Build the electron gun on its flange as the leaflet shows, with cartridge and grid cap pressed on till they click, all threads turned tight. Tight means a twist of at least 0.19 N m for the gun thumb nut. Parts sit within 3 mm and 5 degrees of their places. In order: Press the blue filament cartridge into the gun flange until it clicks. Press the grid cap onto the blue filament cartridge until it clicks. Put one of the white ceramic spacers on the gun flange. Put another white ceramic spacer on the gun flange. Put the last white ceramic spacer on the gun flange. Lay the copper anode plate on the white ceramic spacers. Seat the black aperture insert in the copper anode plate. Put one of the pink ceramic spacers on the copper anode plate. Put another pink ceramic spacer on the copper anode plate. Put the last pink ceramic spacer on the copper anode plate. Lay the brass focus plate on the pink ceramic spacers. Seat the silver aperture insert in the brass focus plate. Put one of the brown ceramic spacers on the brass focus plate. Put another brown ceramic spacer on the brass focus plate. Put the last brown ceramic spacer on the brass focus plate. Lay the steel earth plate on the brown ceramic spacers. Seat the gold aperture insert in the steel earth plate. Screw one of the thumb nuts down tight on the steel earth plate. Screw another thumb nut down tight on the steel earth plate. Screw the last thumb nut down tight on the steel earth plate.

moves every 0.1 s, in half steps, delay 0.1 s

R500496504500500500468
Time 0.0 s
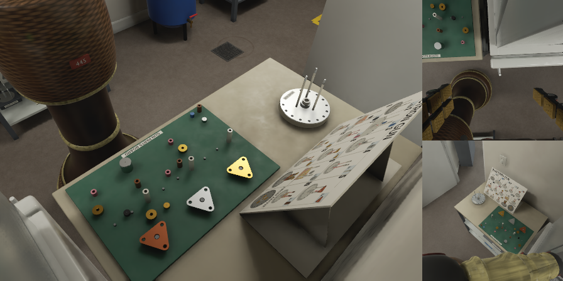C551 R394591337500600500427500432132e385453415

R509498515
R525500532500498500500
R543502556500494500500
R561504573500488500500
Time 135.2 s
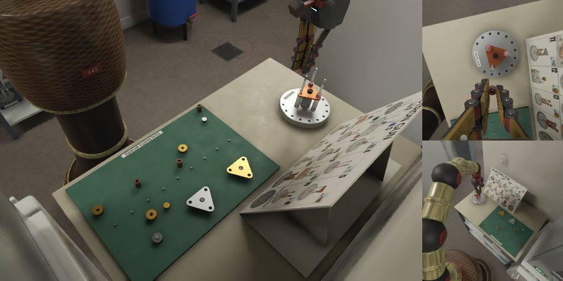C551 R565618410499600500557500418011e479492432

R513524511
R502522504500500498500
R496512500
hold
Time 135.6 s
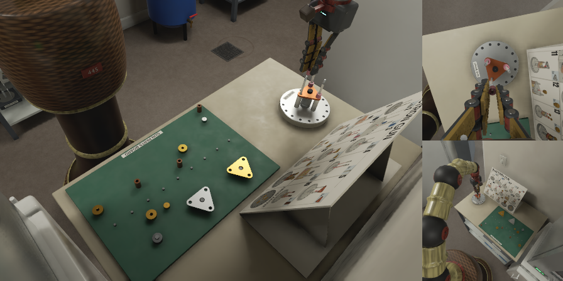C551 R568623412500600500558500418011e481496432

hold
hold
hold
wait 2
R494496499
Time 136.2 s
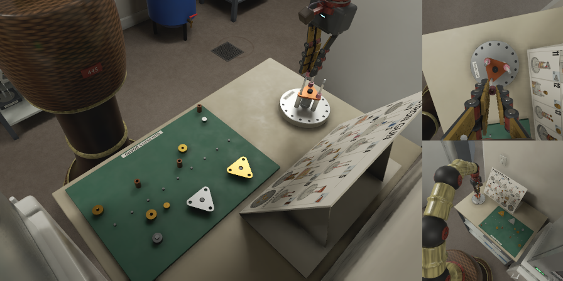C551 R568623412500600500558500418011e482496432

hold
hold
R496494500
hold
R496496500
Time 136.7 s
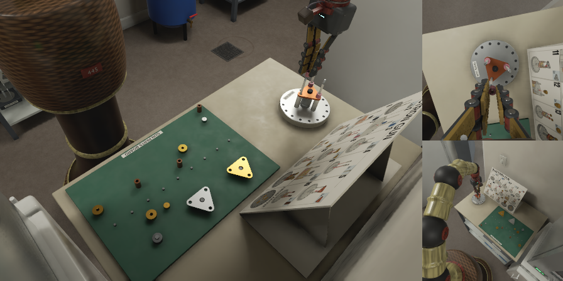C551 R568623411500600500558500418011e481496432

R496500502
R496502502
R496504500
R496504500
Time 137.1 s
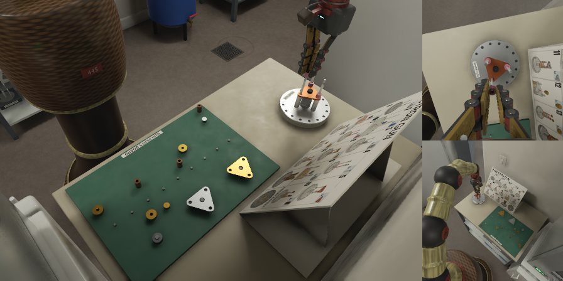C551 R568624412500600500558500418011e482497432

R496508500
R496510500
hold
hold
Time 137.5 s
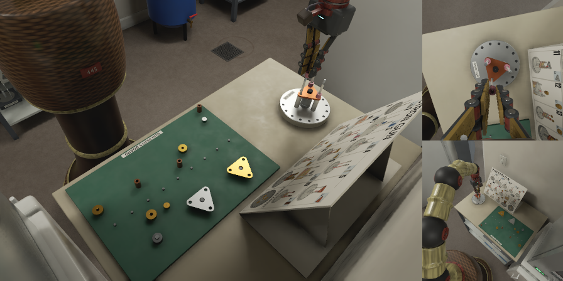C551 R568624412500600500558500418011e482497432

R496504500
R496500500
R498498502
R498500502
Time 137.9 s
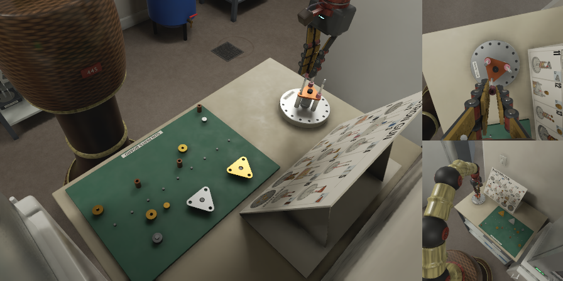C551 R568624412500600500558500418011e482497432

R496500504
R492500503
R490500501
R488500499
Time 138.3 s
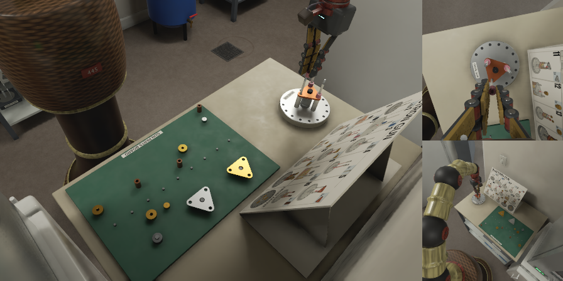C551 R568624412500600500558500418011e482497432

R492502497
R495500494
R500496496
R502496498
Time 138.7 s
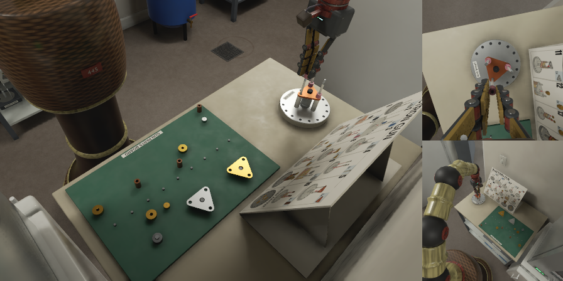C551 R568625412500600500558501418011e482497432

R502496500
R500496502
R498496502
R496496502
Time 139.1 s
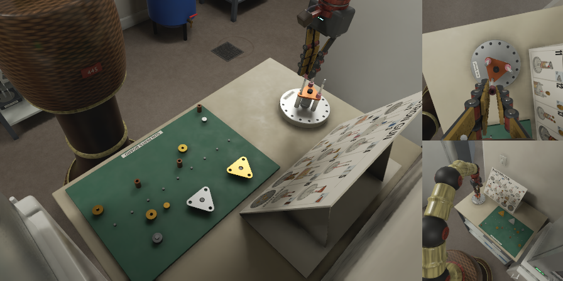C551 R568625412500600500558500418011e482497432

R496498500
R496502498
hold
hold
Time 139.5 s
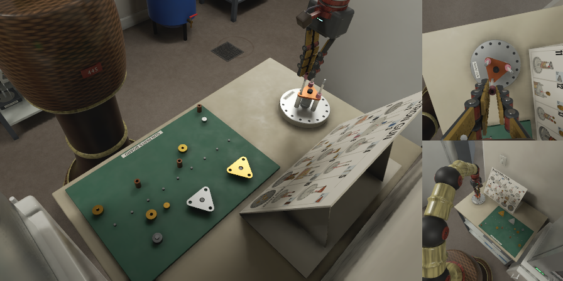C551 R568626412500600500558500418011e482498432

hold
R498516498
R498540500
R498556498
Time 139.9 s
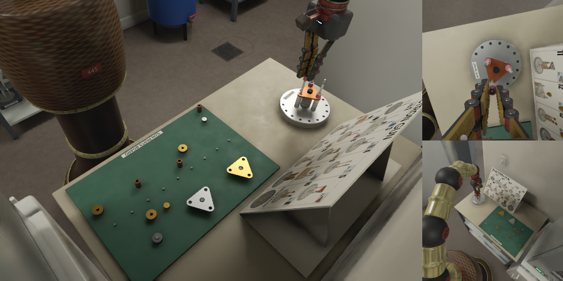C551 R568629412500600500558500418012e482499432

R498554500
R498540498
R498524498
R498506498
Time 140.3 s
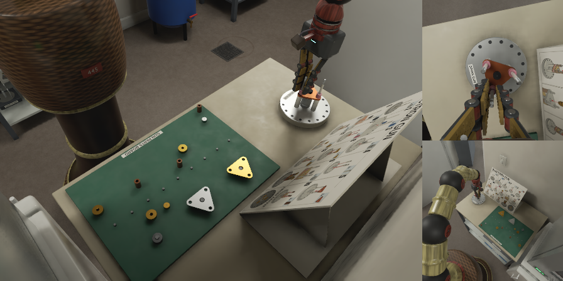C551 R568640412499600500558501418011e486507431

hold
hold
R498496500
hold
hold
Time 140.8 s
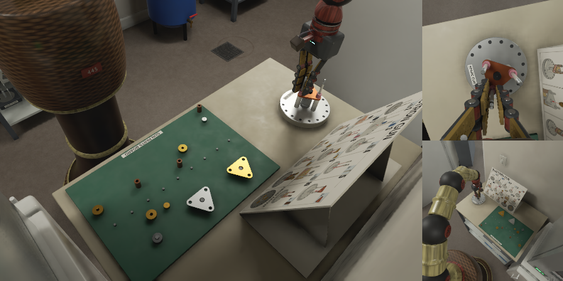C551 R568640412500600500558500418011e486507431

hold
R498496500500500500510
R498496500500500500508
hold
hold
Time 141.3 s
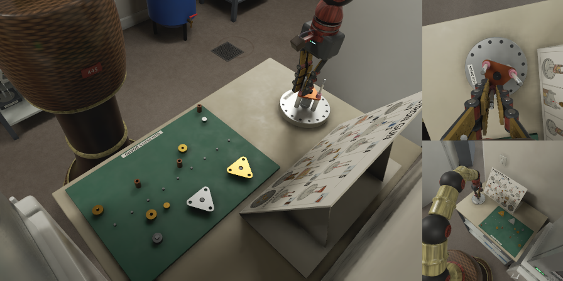C551 R568640412499600500558501418011e486507431

hold
R496496500
hold
hold
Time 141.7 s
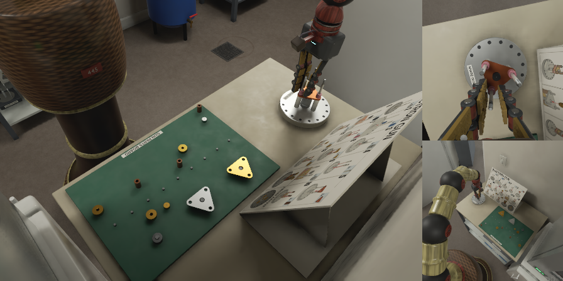C551 R568641412499600500558500418020e486507431

hold
R496496500
R496496500
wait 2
R496478500
R496458500
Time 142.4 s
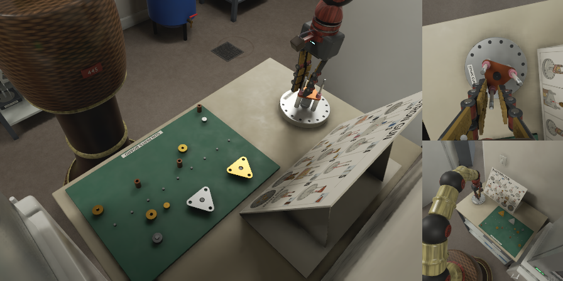C551 R568640412499600500558500418020e485506431

R498432500
R494418499500500500540
R489420491500504500540
R480440480500510500540
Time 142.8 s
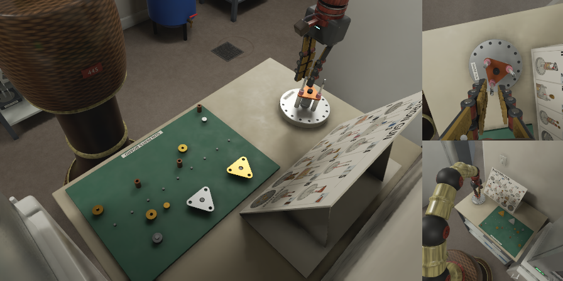C551 R568626411500600500557500418020e481496432

R464472459500530500540
R450494440500550500540
R440512433500562502540
R440518431500570500540
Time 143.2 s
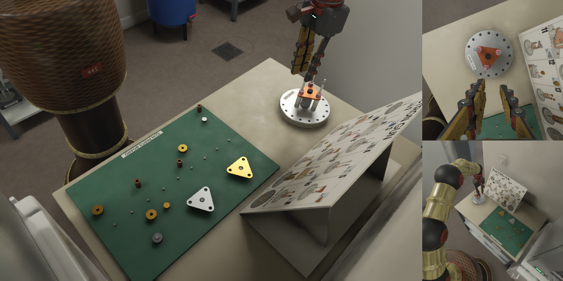C551 R559622401500600500533500406034e476491426

R440524433500572500534
R442524433500572500500
R442522433498572500500
R440522433498572502500
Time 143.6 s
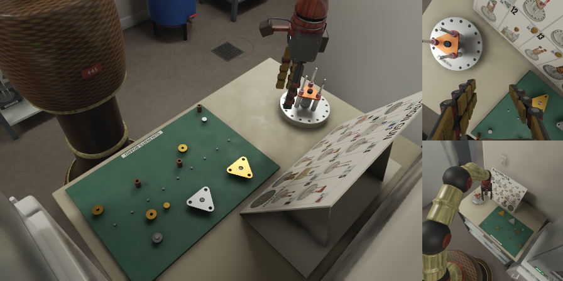C551 R547627386501600500479500402069e471491417

R440522433500572502500
R442522433500572500500
R442522433498572500500
R442524433498572500500
